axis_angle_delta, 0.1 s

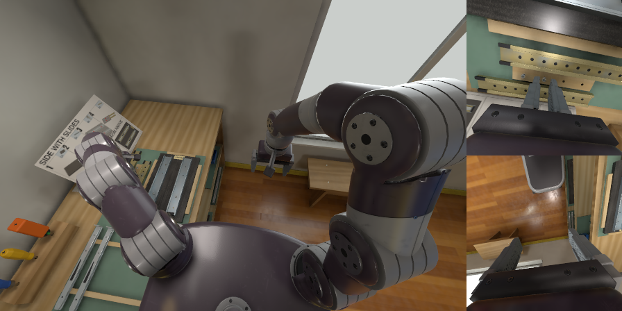R 345 -60 332, 0 0 -100, 0 100 0, 94. L 386 579 62, 1 0 -100, -100 0 -1, 20. Base. Camera 12 13 890, 55 8 -83, 15 -99 0

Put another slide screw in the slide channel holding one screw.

right position: 0.0 0.0 0.0; rotation: 0.75 -0.66 -0.09 0.1
left position: 0.0 0.0 -1.0
base: 0.0 0.0 0.0
